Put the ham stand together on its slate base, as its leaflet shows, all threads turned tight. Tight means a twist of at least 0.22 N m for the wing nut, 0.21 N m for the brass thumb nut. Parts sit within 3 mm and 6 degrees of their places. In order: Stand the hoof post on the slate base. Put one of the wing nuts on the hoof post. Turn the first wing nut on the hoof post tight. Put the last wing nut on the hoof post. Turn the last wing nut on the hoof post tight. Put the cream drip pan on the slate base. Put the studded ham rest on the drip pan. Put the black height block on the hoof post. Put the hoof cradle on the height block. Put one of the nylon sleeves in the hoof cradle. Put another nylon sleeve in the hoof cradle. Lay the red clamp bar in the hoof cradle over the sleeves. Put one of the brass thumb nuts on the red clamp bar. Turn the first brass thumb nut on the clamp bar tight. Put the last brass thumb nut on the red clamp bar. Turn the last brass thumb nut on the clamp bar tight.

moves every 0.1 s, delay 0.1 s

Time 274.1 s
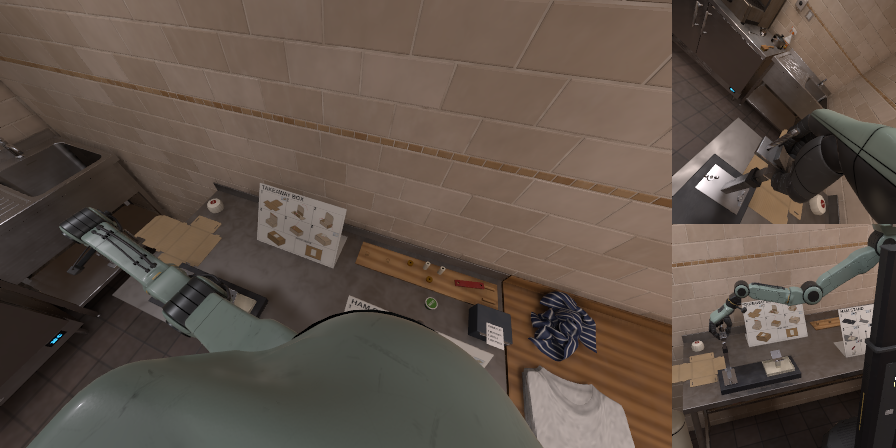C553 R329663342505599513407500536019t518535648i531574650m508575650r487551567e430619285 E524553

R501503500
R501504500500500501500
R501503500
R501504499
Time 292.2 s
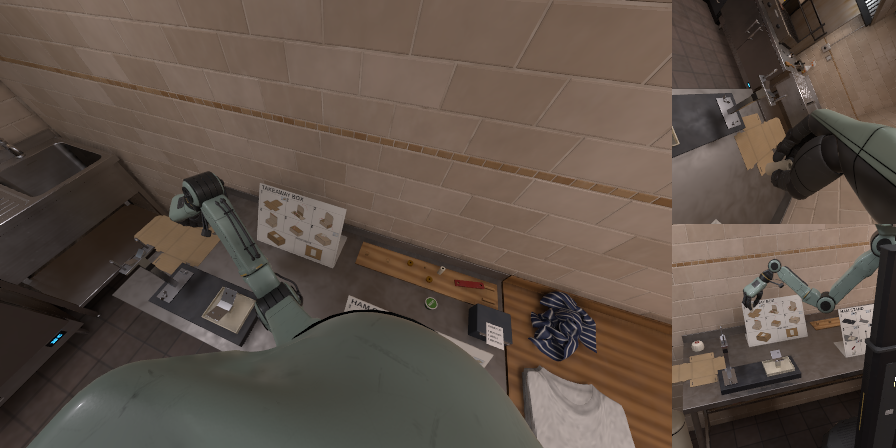C553 R387649364498592539400498499009t520540648i531568650m509568650r487551567e465644292 E524553

R452494477500497501500
R452494477501497500500
R453494477501497500500
R453494476501497500500
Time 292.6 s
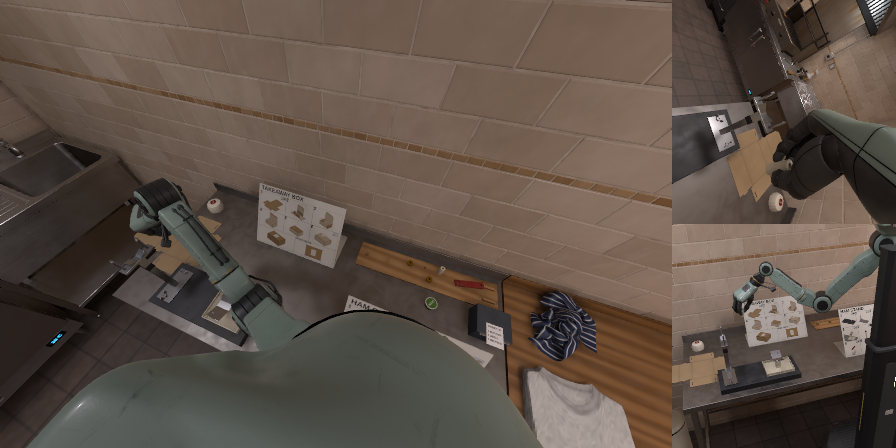C553 R365646353497592540400499495009t520540648i531568650m509568650r487551567e453639289 E524553

R453494476502497500500
R453494475502496501500
R455494474501496501500
R456494473501497500500t503514496m499492496
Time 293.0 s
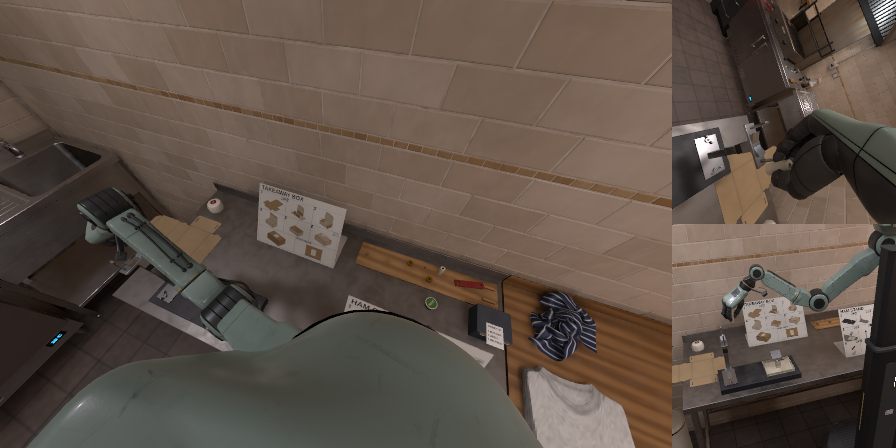C553 R344644343495591541401499490009t520540648i531569650m509568650r487551567e441631286 E524553

R459495474502497500500
R465497476502497500500
R477503483
R489508492501499501500
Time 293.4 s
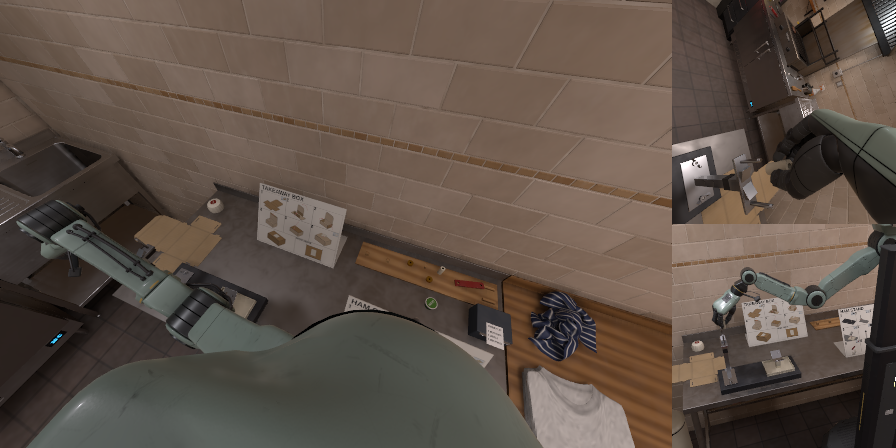C553 R327643332495590543401501486009t522539648i531569650m508567649r487551567e431623281 E524553

R498507499
hold
hold
R500500499t500515495m499494497
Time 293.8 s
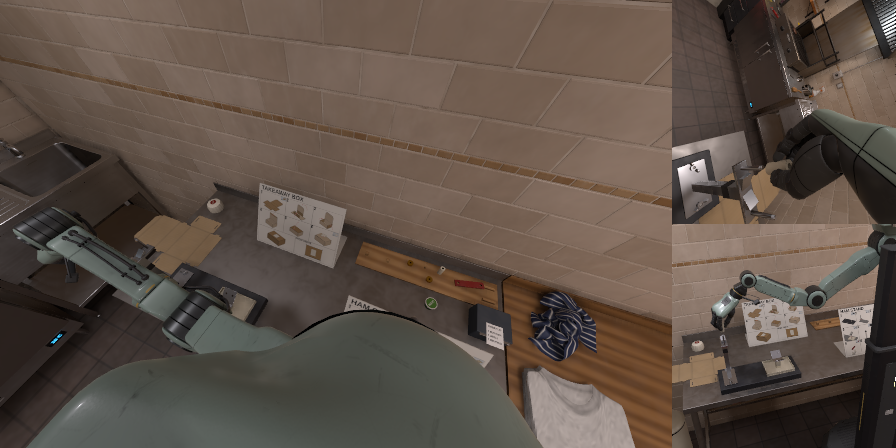C553 R325645331494590543401500485009t522539648i531569650m508567649r487551567e430623279 E524553

hold
hold
hold
R500499500
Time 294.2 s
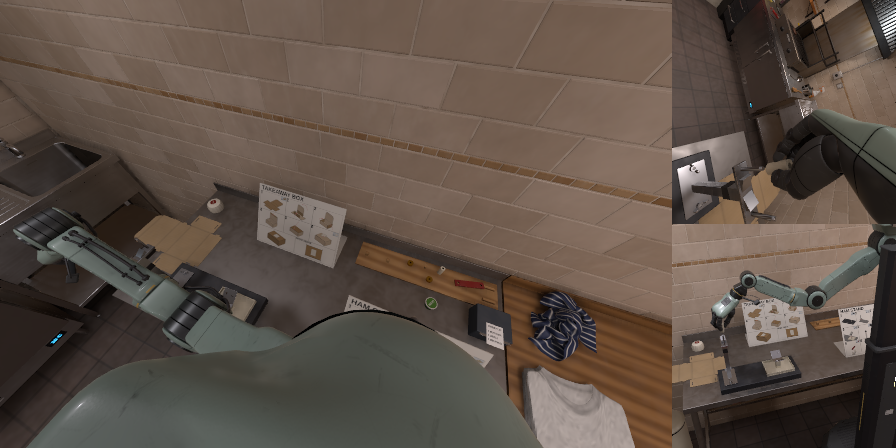C553 R326645331494590543401500485009t521540648i531569650m507567649r487551567e430623279 E524553

hold
hold
hold
R501501500497499500500
R501502502493499500500
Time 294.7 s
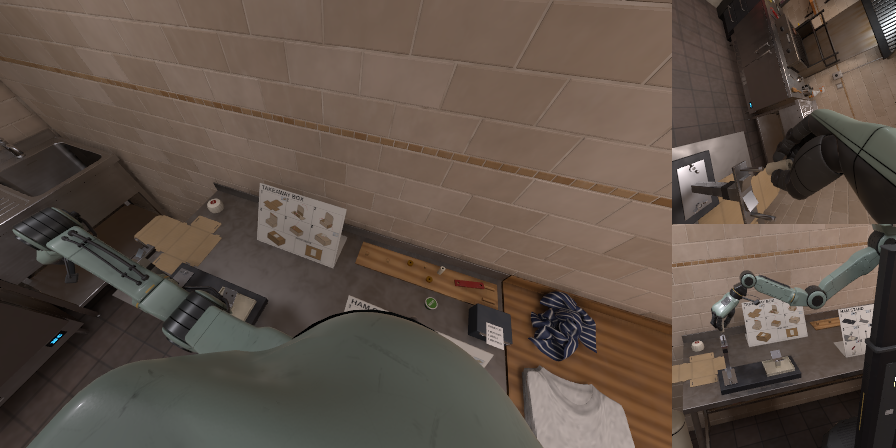C553 R325645331494590543401500485009t521540648i531569650m507567649r487551567e430623279 E524553

R501503503492499500500
R501505502494500501500
R501505501497500501500
R501505499
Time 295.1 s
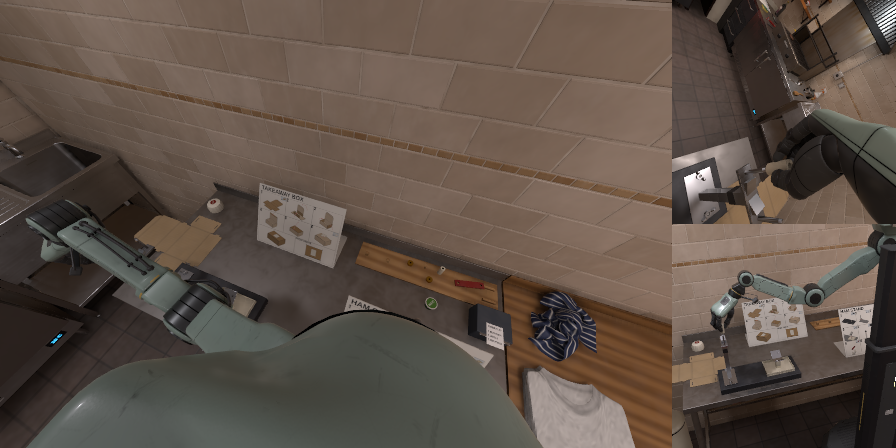C553 R326647331493594534401498484008t521540648i531569650m507567649r487551567e430621282 E524553

R500505499
R500506500
R500505500
R500506500
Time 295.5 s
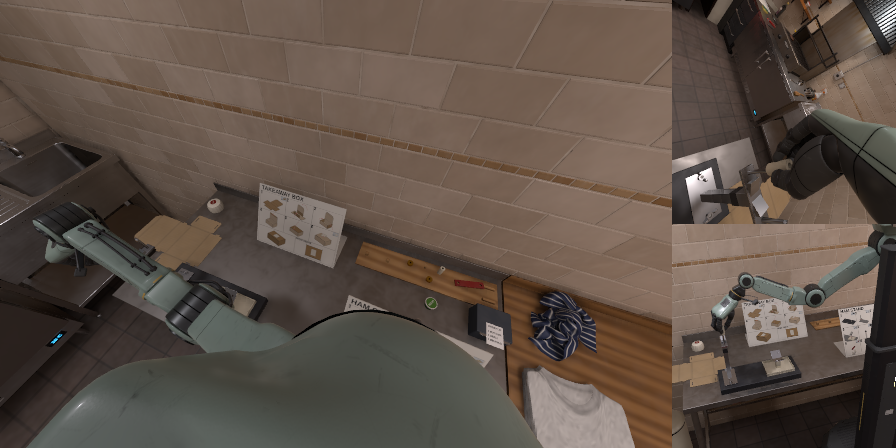C553 R325649331492594534401498484008t521540648i531569650m507567649r487551567e431622282 E524553

R500506500
R501506500
R501505500t500514496
R501505500
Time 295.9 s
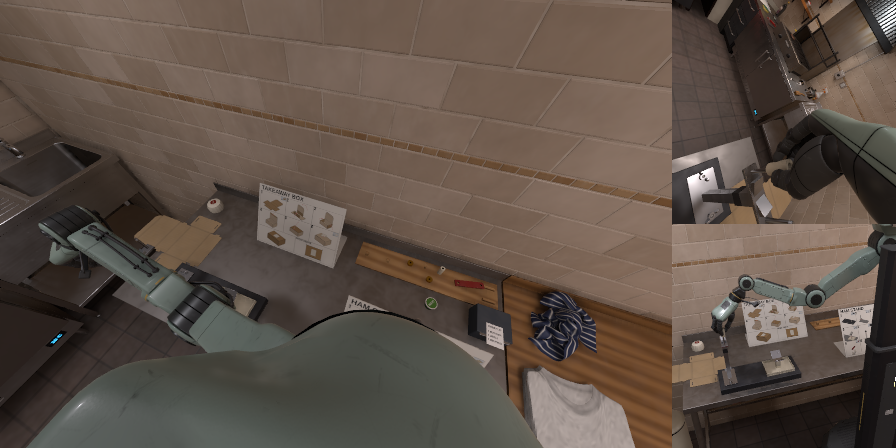C553 R326652331493594534401498484008t521540648i531569650m507567649r487551567e431622282 E524553

R500505500
R500505500
R500505499
R500505499
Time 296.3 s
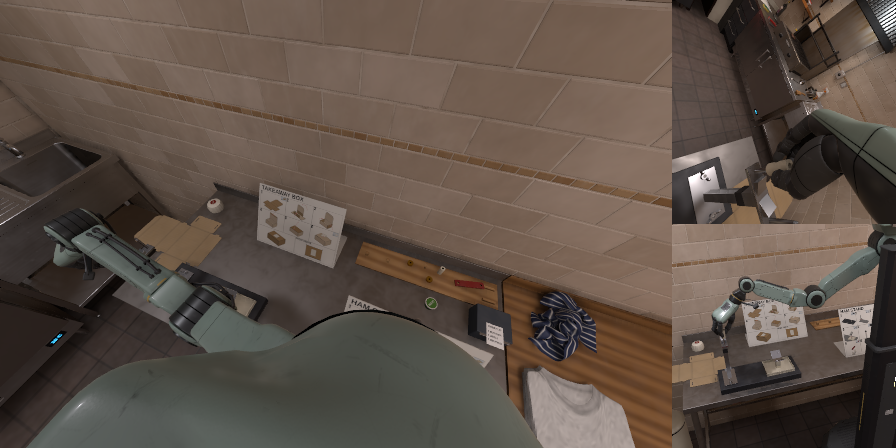C553 R326654331493594534401498484009t520540648i531569650m507567649r487551567e432623282 E524553

R500505500
R501505500
R501506500
R500506500
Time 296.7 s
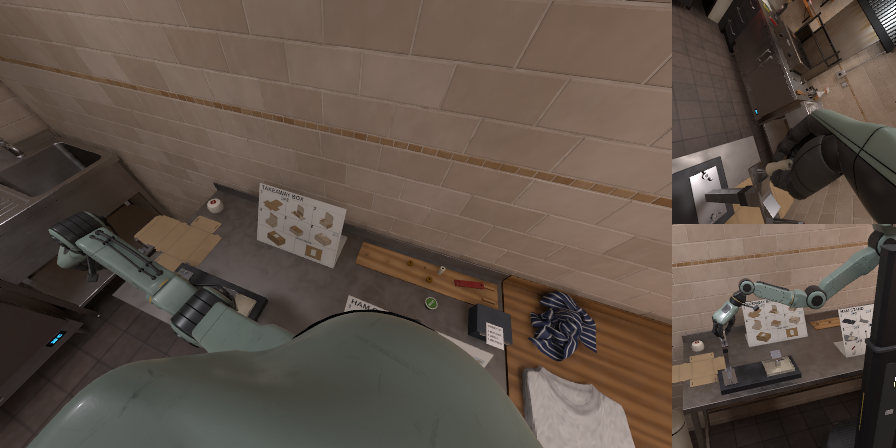C553 R326657331492594534401498484009t520540648i531569650m507567649r487551567e432624281 E524553

R500505500
R501505500
R501506500
R500506500
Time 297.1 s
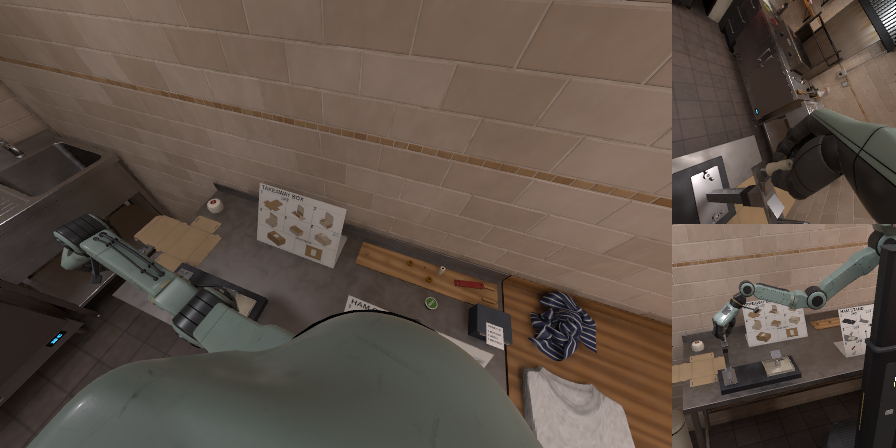C553 R326659331493594534401498484009t520540648i531569650m507567649r487551567e432625281 E524553

R500505499
R500505499
R500505500
R501505500
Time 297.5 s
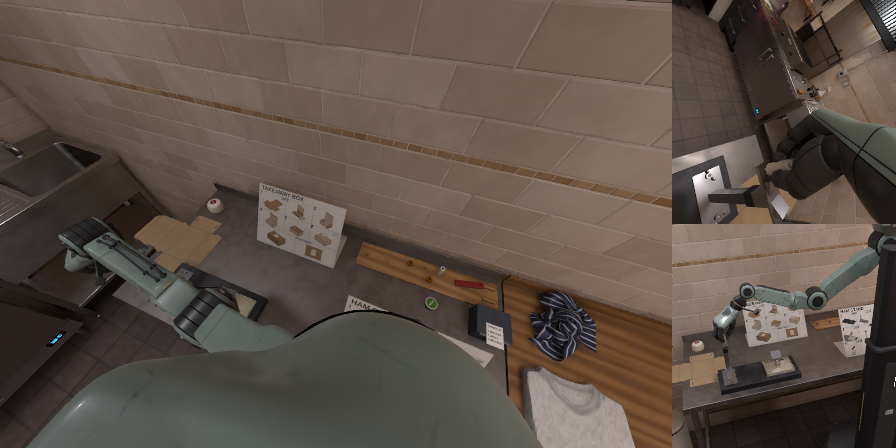C553 R325662331493594534401498484009t520540648i531568650m507567649r487551567e433625281 E524553

R501505500
R500505500
R500504500i498491497m500495498
hold
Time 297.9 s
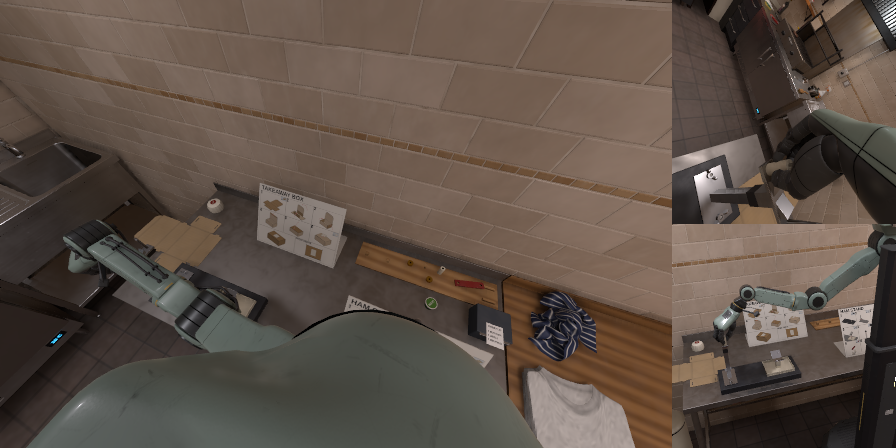C553 R325664331492594534401498484009t520540648i531568650m507567649r487551567e433626281 E524553

hold
Rt501507499i499496499m500497499
Rt501500500i500501500m500499500
Rt500499500m500501500
Ri500501500
Rt500500499i500501500m500501500
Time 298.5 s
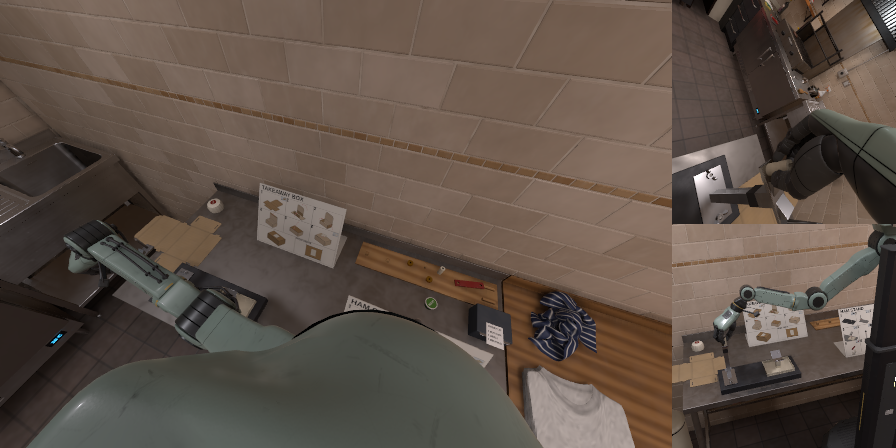C553 R325664331492594534401498484011t520538649i532570650m508568650r487551567e433626281 E524553

Rt500499500i500501500m500501500
Rt500495500i500506500m500506500r500500501
Rt500491500i500512499m500513499r500498506
Rt500489500i499513500m500515500r500497508
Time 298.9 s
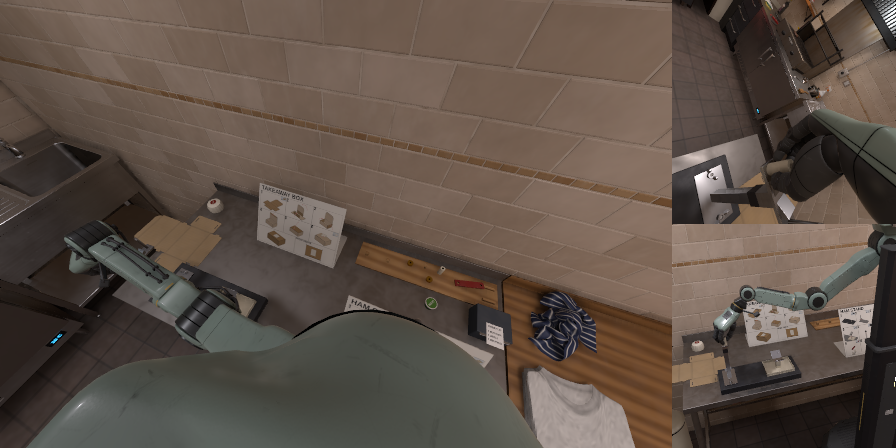C553 R326665331493594534401498484018t520535648i532573650m508572650r487551567e433626281 E524553

Rt500489500i499512500m500513500r500497508
Rt500489500i499510500m500511500r500499507
Rt500493500i500507500
Rt500497500
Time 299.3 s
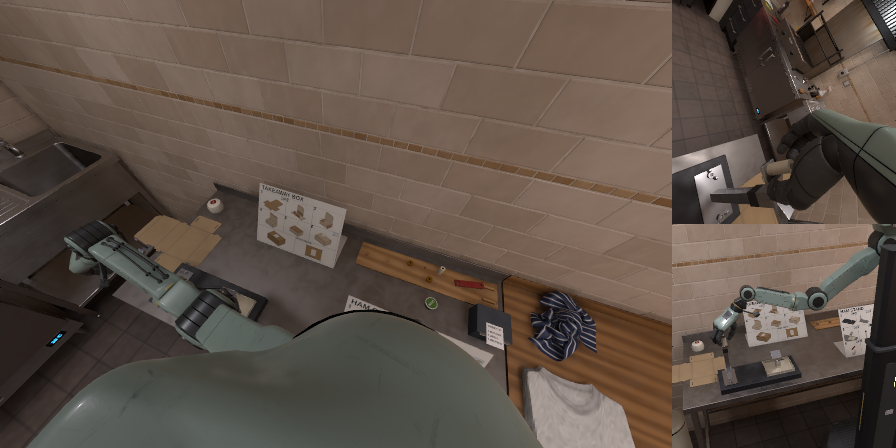C553 R326665331492594534401498484048t519522648i530588650m508589650r487548578e433626281 E524553

Rr500500501
Rt500501500r500500501
hold
R500494500
R500484500
R504472500
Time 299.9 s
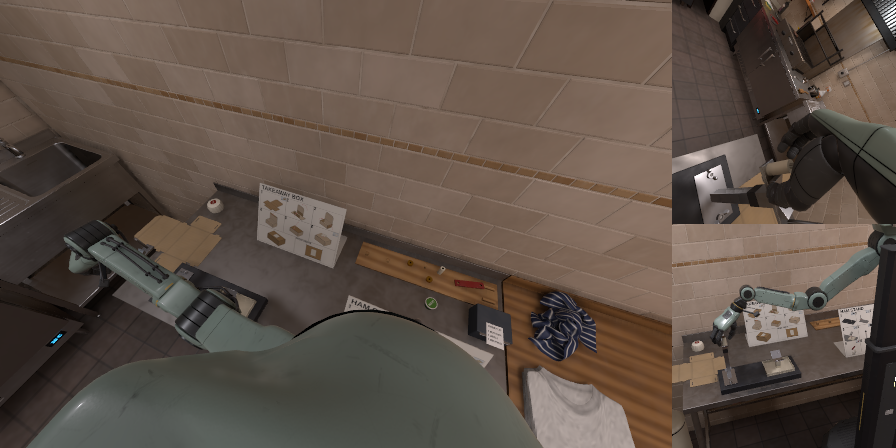C553 R326664331492594534401498484051t519521648i531591650m508591649r487548580e433626281 E524553

R510464501499501500500
R521465504499502501500
R535474507498503502500
R546486508497503503500
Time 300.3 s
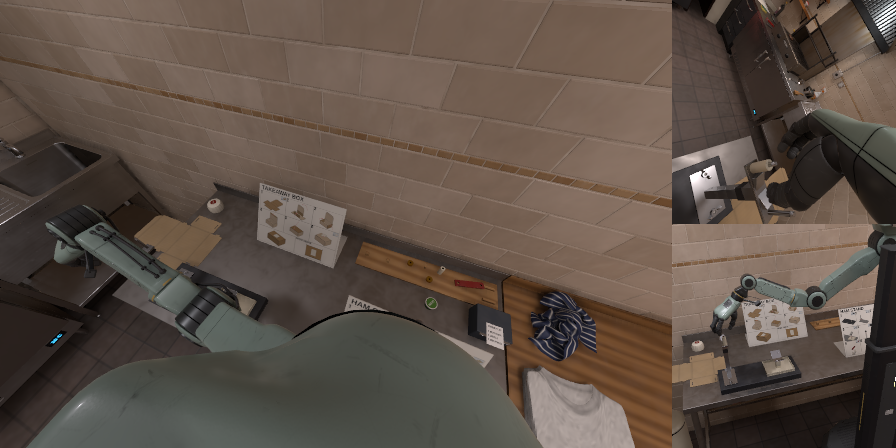C553 R330649332492594533401496485051t519521648i531591650m508591649r487548580e434626282 E524553

R551495509498503503500
R554502509498503502500
R555505508498504502500
R555507507498504502500
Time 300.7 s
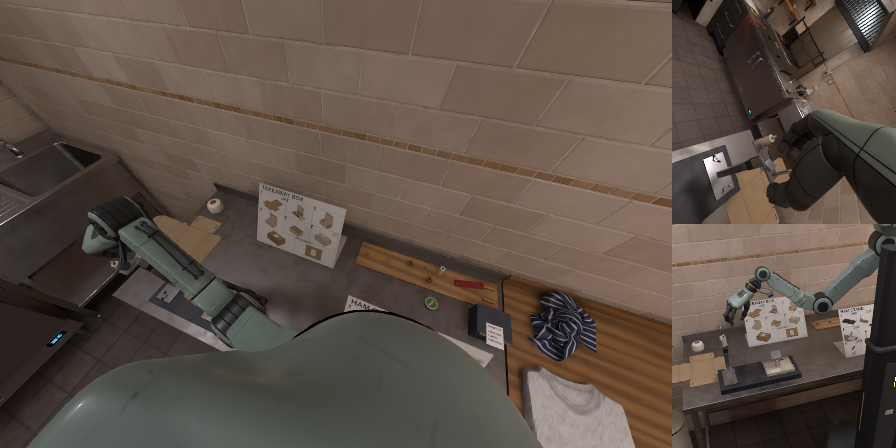C553 R351646335488594531401490490051t519521648i531591650m508591649r487548580e447638283 E524553

R555509507498503501500
R555510507498503501500
R554510508499504501500
R554510508499504501500
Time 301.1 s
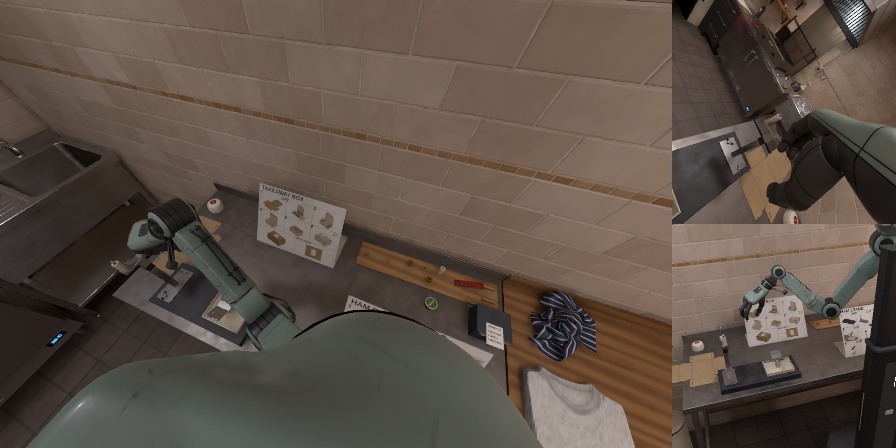C553 R375649338485594530401486495051t519521648i531591650m508591649r487548580e464650280 E524553

R554510507499504500500
R554510508499504500500
R554510508499505500500
R553510508499505500500
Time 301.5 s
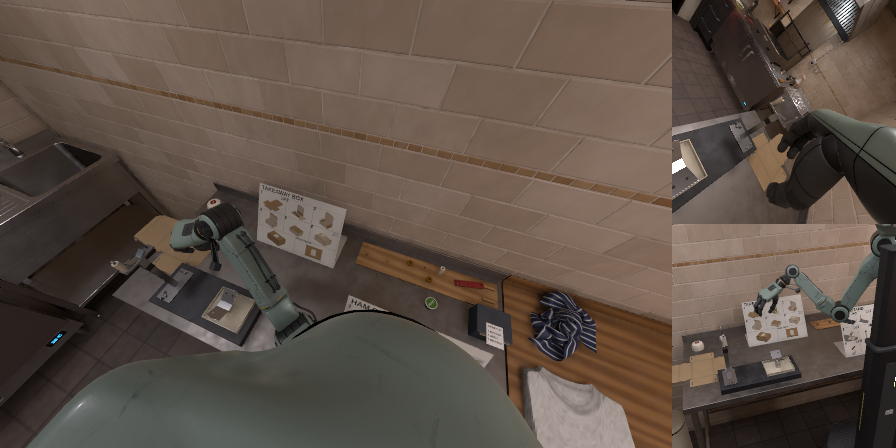C553 R399653341485594530401484501051t519521648i531591650m508591649r487548580e478657276 E524553

R553510509499505500500
R554511509499505500500
R554511508499506500500
R553510508500506499500
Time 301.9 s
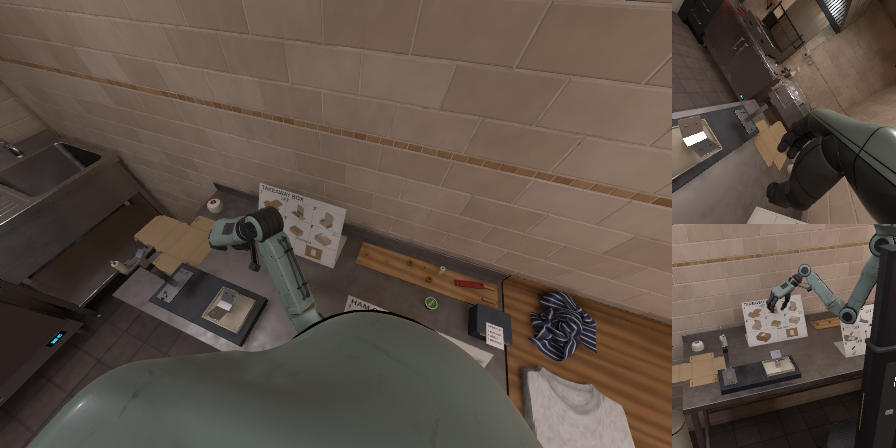C553 R422657345486594531402482509051t519521648i531591650m508591649r487548580e491662270 E524553

R553509508500506499500
R553510508499506499500
R554510508499506498500
R554510508499506498500
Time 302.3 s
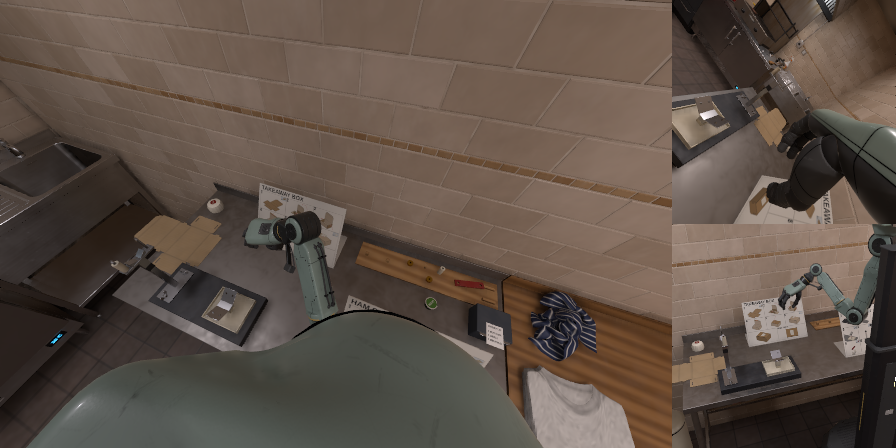C553 R445661348488594531403482517051t519521648i531591650m508591649r487548580e499664264 E524553

R553510507499506498500
R553510507499506498500
R553510506499506498500
R554510505499506498500
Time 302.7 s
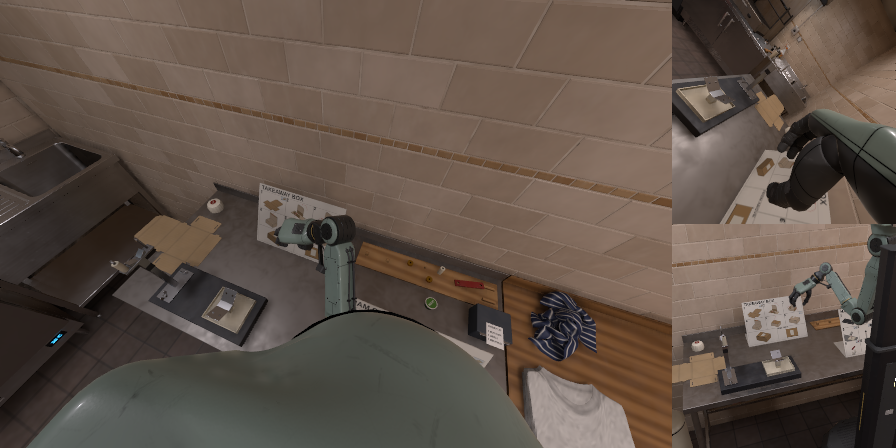C553 R469665351492595532405483526051t519521648i531591650m508591649r487548580e505665261 E524553

R554510505499507498500
R554511505498507498500
R553511504498506497500
R553511504498506497500
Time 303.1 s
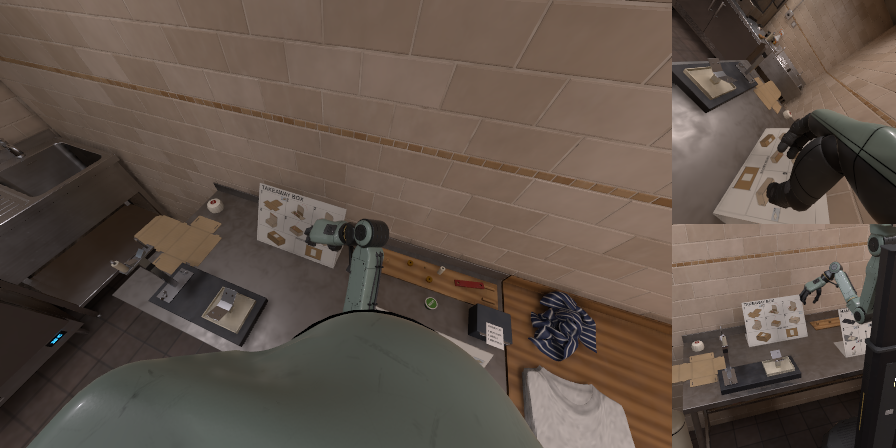C553 R493669353496595531407485535051t519521648i531591650m508591649r487548580e509665260 E524553

R553512503498507497500
R553512503498507497500
R553512503498506498500
R554513503497506498500
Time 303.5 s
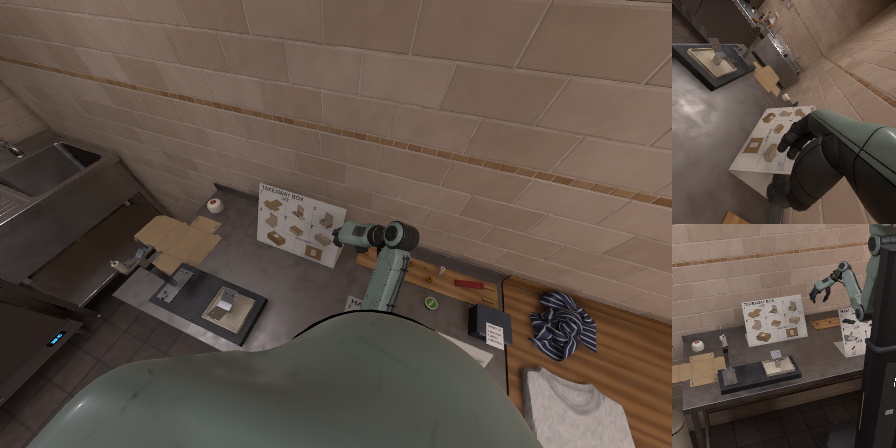C553 R516674355502596528411489543051t519521648i531591650m508591649r487548580e514664262 E524553

R554513504497507497500
R553513504497507497500
R553512504498507498500
R553512504498507498500
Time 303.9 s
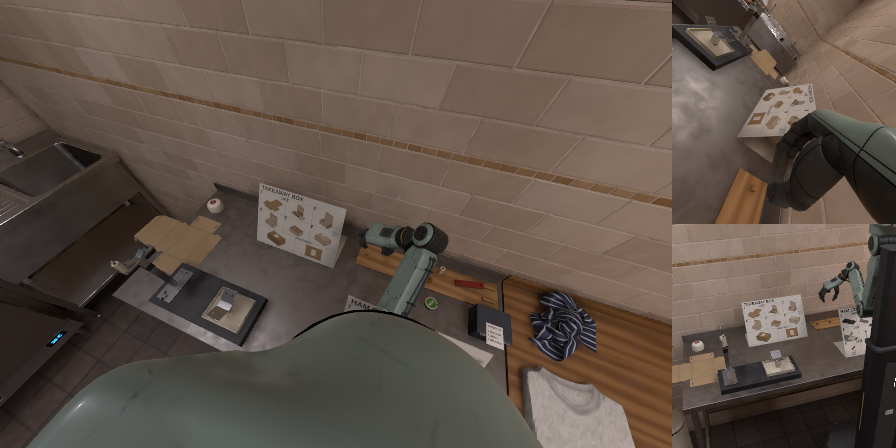C553 R540679356506597524415493552051t519521648i531591650m508591649r487548580e522662266 E524553

R553512504498507498500
R553512504498507498500
R553512504498507499500
R553512504498507499500
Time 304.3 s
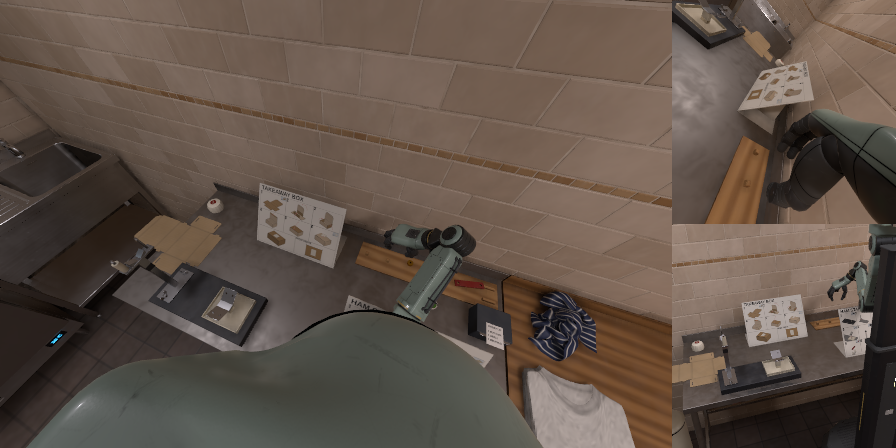C553 R563685357510597520420495560051t519521648i531591650m508591649r487548580e531659271 E524553

R553512503499507498500
R553512503499507498500
R552513502499507499500
R552514502499508499500
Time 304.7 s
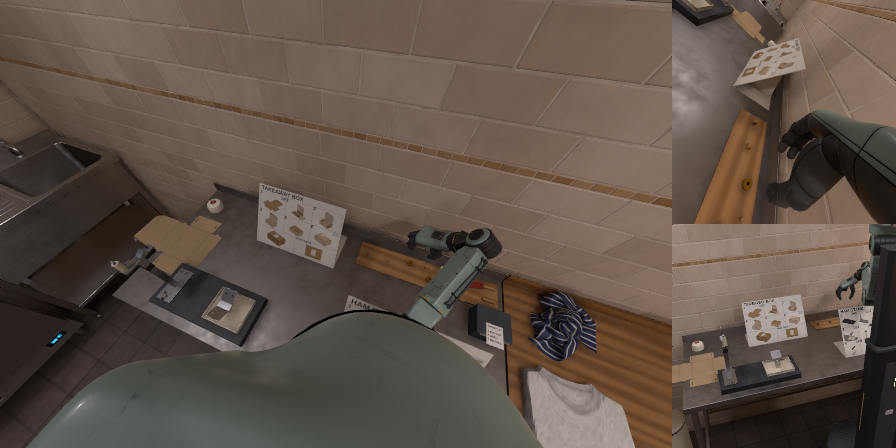C553 R587690358512598517427497568051t519521648i531591650m508591649r487548580e543653276 E524553

R552515501500508498500
R549518499500507498500
R542522498499506498500
R531524498499505498500
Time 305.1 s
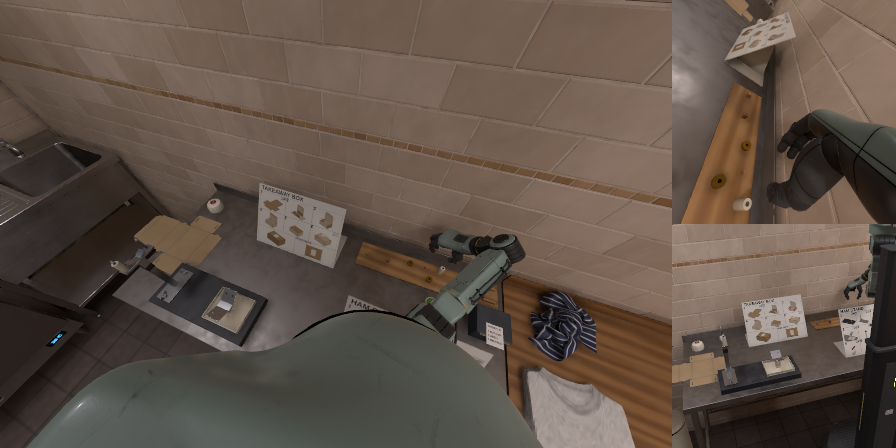C553 R609697359514598514435499576051t519521648i531591650m508591649r487548580e556645279 E524553

R517523498
R506517499
R501508500501501499500
hold
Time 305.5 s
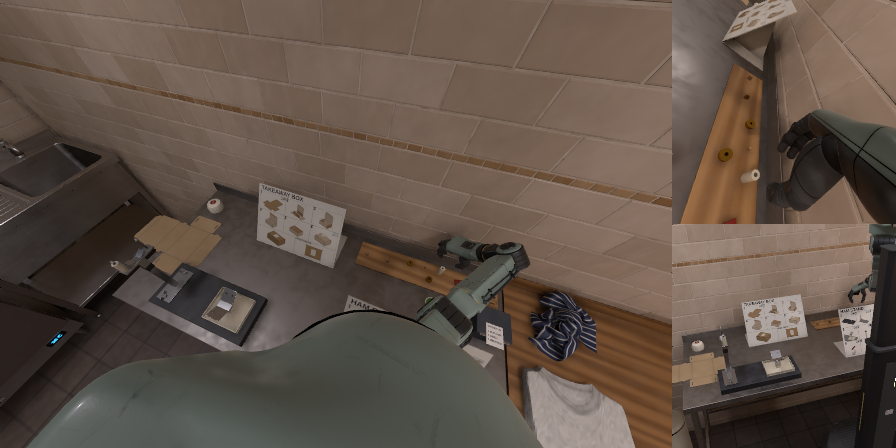C553 R618707358516598512438500578051t519521648i531591650m508591649r487548580e562639281 E524553

hold
hold
hold
hold
R500501501
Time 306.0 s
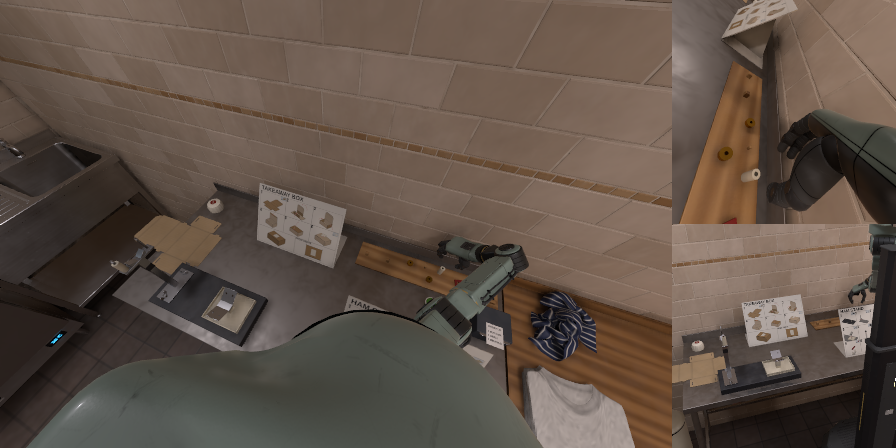C553 R618707358517598513439500579051t519521648i531591650m508591649r487548580e561640281 E524553

hold
R500500501
hold
hold
hold
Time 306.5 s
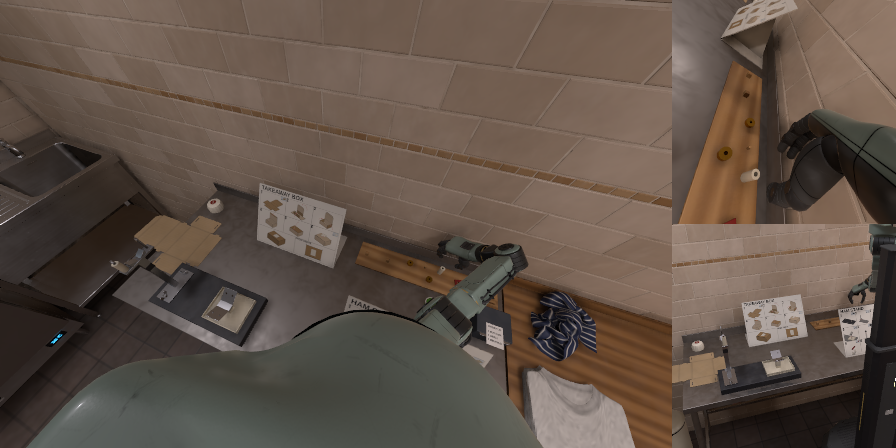C553 R619708358517598513439500579051t519521648i531591650m508591649r487548580e562640281 E524553

R499503500e499505500
R499511500e499513500
R500519500e500519500
R501523500e500521500
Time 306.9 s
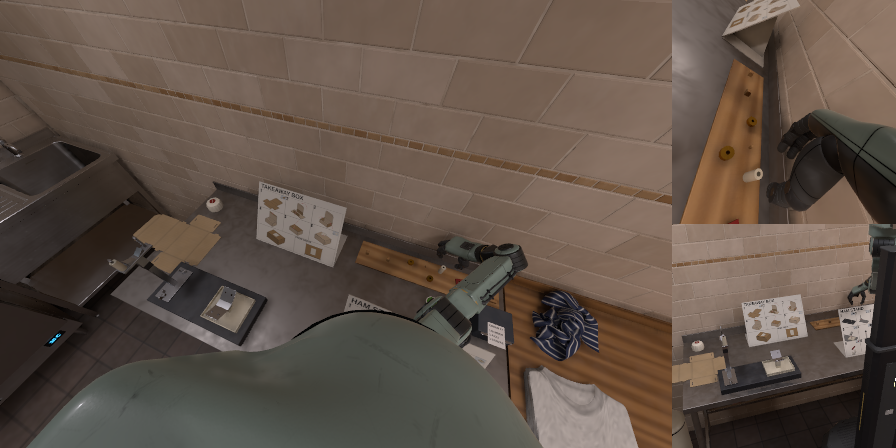C553 R618708358517598513439500579051t519521648i531591650m508591649r487548580e562639281 E524553

R501522500e500521500
R500517500e499521500
R499509500e499513500
Re500504500
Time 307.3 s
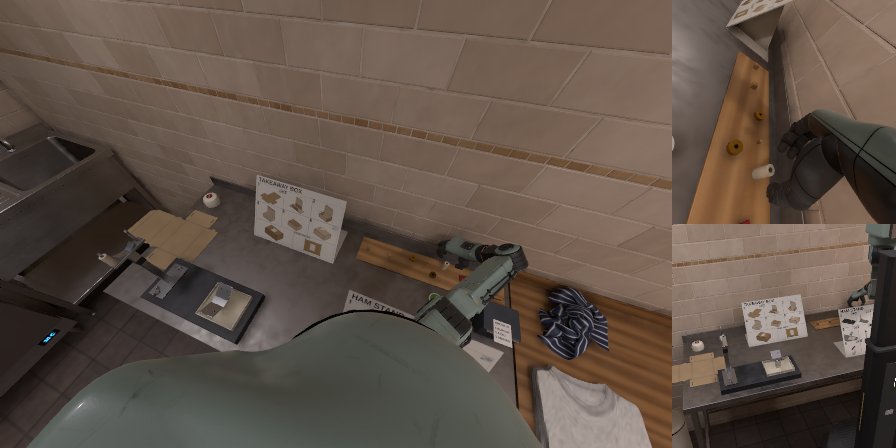C553 R618707358517598513439500579051t519521648i531591650m508591649r487548580e562639281 E524553

R500500500
hold
hold
R500501500
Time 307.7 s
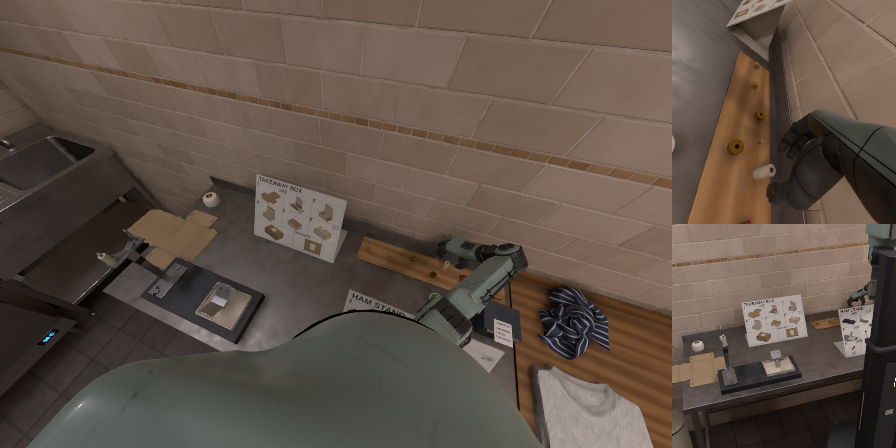C553 R618707358517598513439500579051t519521648i531591650m508591649r487548580e562640281 E524553

R499507500t500503500i500497500m501497500
R499513500t500505500i500495500m501496500
R500517500m500496500
R500518499499500500500t500504500i500495500m500496500
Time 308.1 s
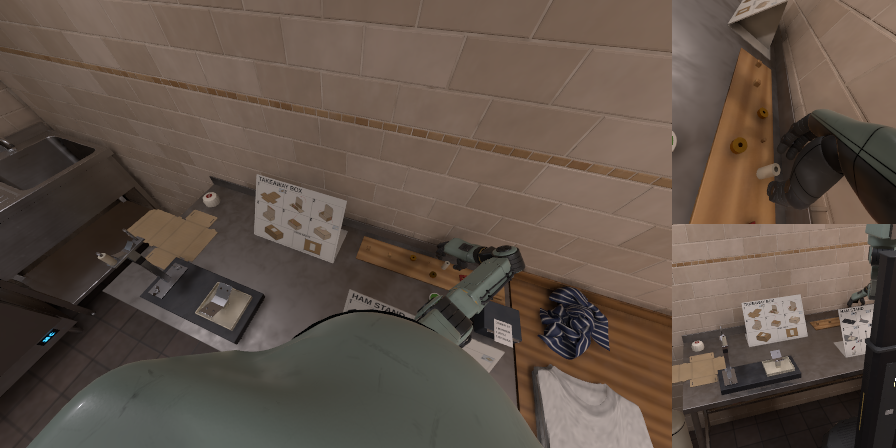C553 R618711358517598513439500579044t519524648i531587650m508588649r487548580e562640281 E524553

R500517499t500503500i500496500m500496500
R499513500t500503500i500496500m500496500
R499506500t500503500i500496500m500496500
R500502500t500504500i500496500m500496500
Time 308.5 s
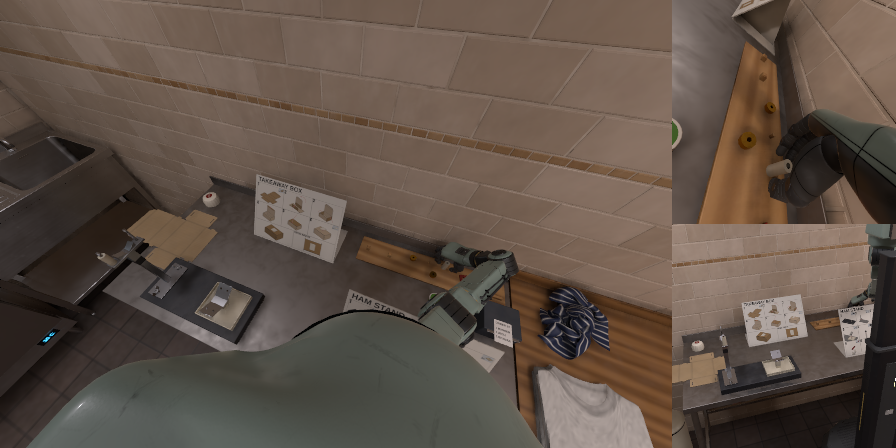C553 R618718358516598512439501579036t520528648i531582650m508584649r487548580e564637283 E524553

Ri500496500m500496500
Rt500504500i500495500m500496500
Rt500504500i500495500m500496500
Rt500504500i500495500m500496500
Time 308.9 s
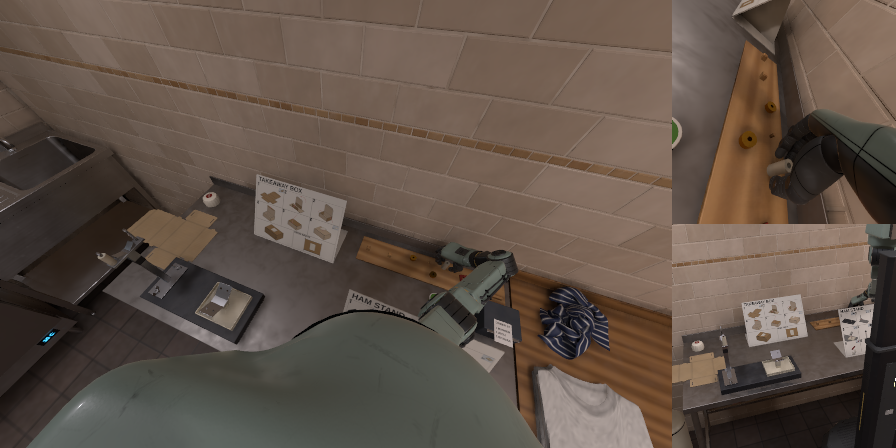C553 R618718358517598512439501579027t520532649i531577650m508579649r487548580e564637283 E524553

Rt500504500i500495500m500496500
Rt500504500i500495500m500496500
Rt500504500i500495500m500496500
Rt500504500i500495500m500496500
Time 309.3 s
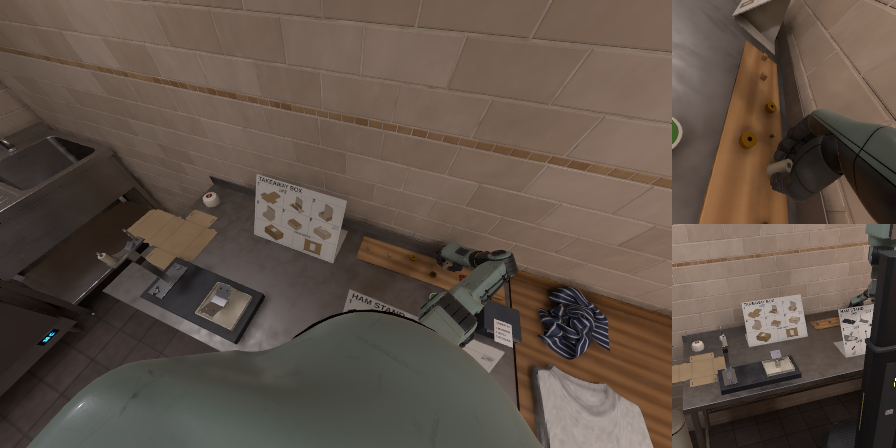C553 R618718358517598512439501579016t520537649i531571650m508574649r487548580e564637283 E524553

Rt500504500i500495500m500496500
Rt500499500i500499500m500496500
Rt500501500i500498500m499500500
R500500500t500507498i499496498m500498499r500500499
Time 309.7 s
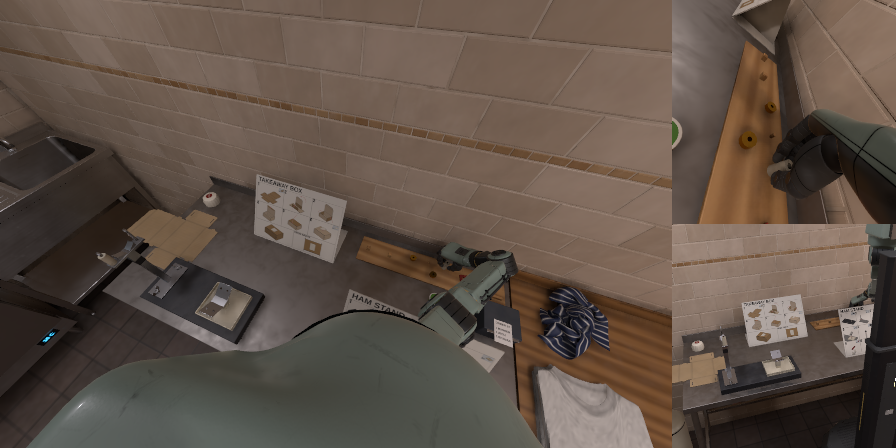C553 R618718358517598512439501579012t520537649i531568650m508570650r487548580e564637283 E524553

Rt501513497i499494498m500497498r500500496
Rm500496498
Ri499494498m500495498r500500496
Ri498493498r500500497
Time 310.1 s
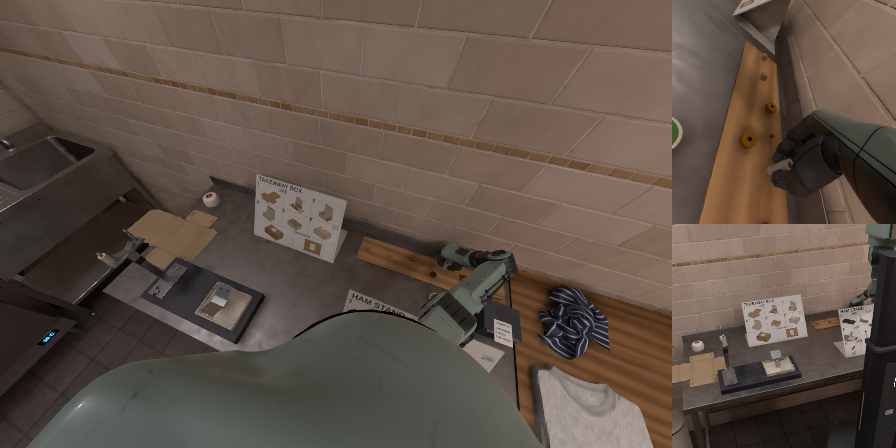C553 R618718358517598512439501579009t520540649i531567650m508570649r487548576e564637283 E524553

Rr500500497
Ri498494498r500500497
Rr500501497
R500498500
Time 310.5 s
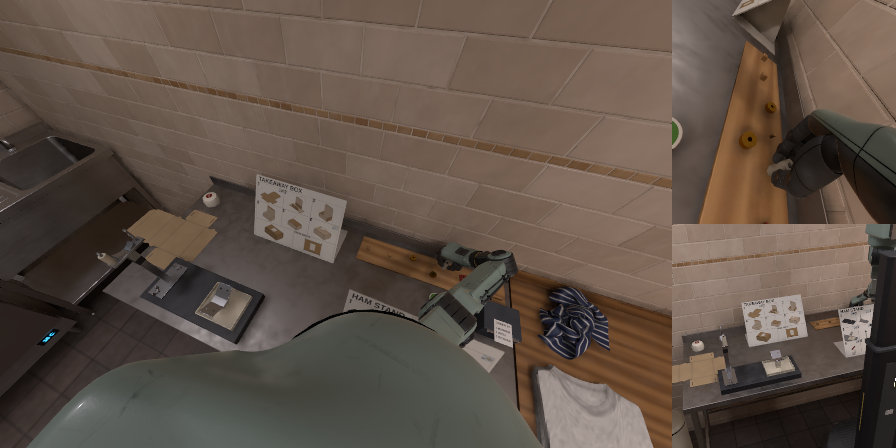C553 R618718358517598512439501579009t520540649i531567650m508570650r487548572e564637283 E524553

R500490500r500501497
R499482501
R490478505500498501500t501511497r500501497
R479477511499496503500t501513496i499493497m499494497
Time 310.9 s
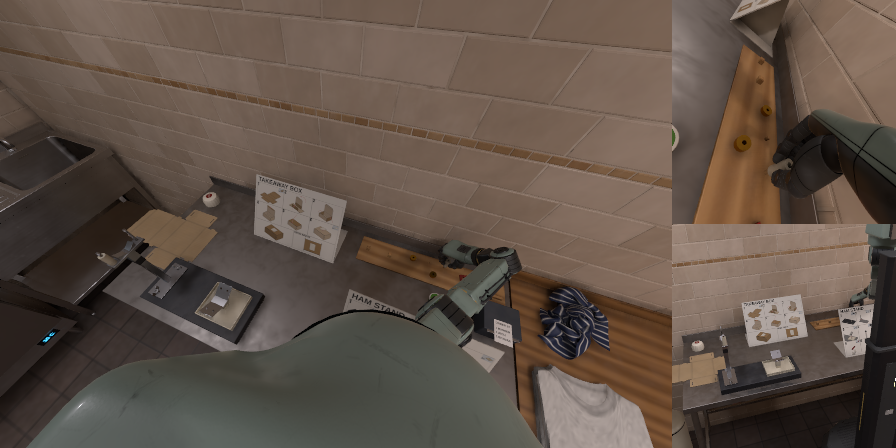C553 R618712358517598512438501579009t520540649i531567650m508570650r487550569e562639282 E524553

R469477517497494505500t502514495i498492497r500502499
R461477520496492506500t502515495m499493497
R456477521496492506500
R455477519496492505500
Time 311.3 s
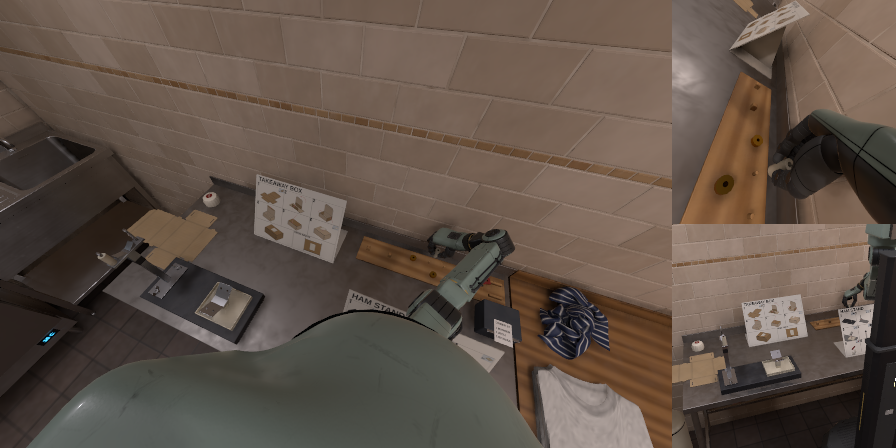C553 R602702366509599509431499572008t520541648i531567650m508570649r487552568e558640285 E524553

R454476517496493505500
R454475516496493505500
R454476516496493505500
R454476516496493504500
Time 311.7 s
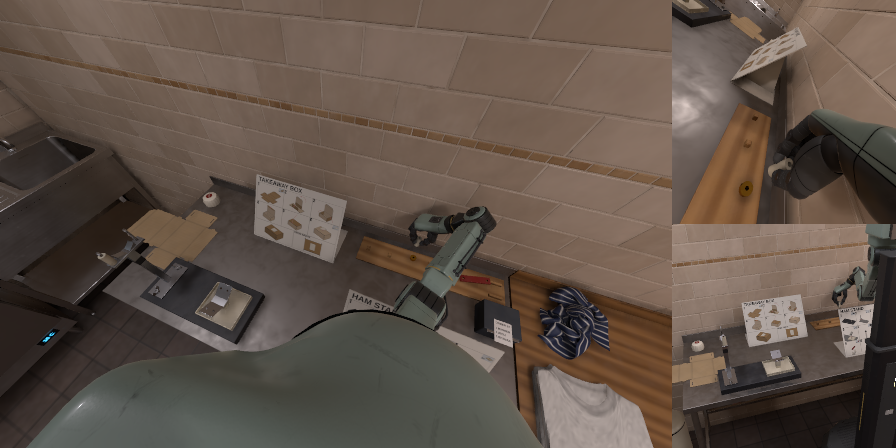C553 R582691373502600504423499564008t520541648i530567650m507569649r487552568e551641291 E524553

R453476515496494504500
R453476514497495503500
R453476513498495503500
R453476512499495503500
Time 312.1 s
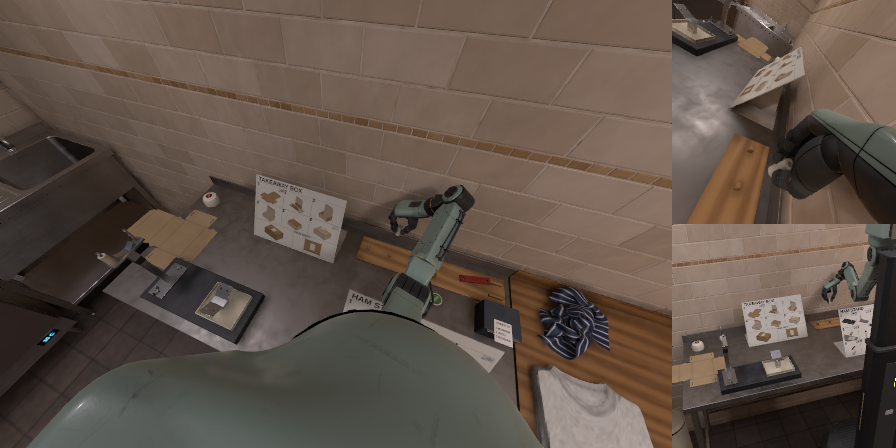C553 R561680379498600499418499557008t520541648i530567650m507569649r487552568e544641297 E524553

R453476512499496502500
R453477512499497502500
R452478511499497502500
R452478510500496502500
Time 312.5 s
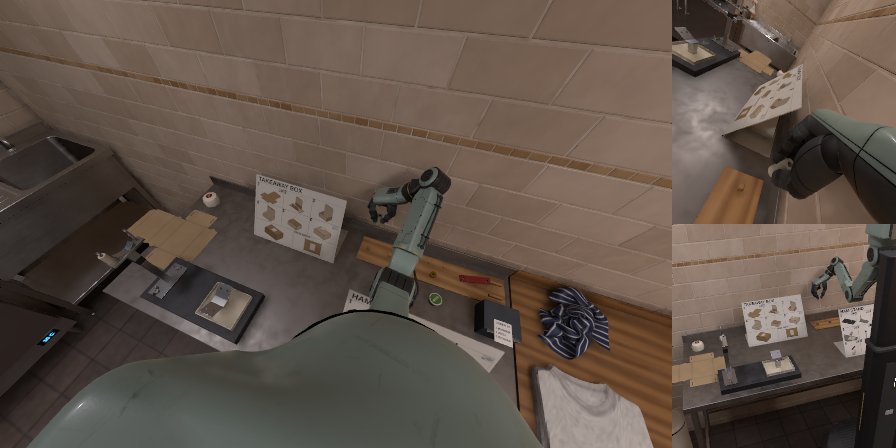C553 R540670385495600497415497552008t520541648i530567650m507569649r487552568e536641301 E524553

R451478508500497502500t500512497i499492497m500495498
R450479507500498502500t500511497
R450481506501497502500t500509498i499493498m500496499
R450481505t501510497i499494498
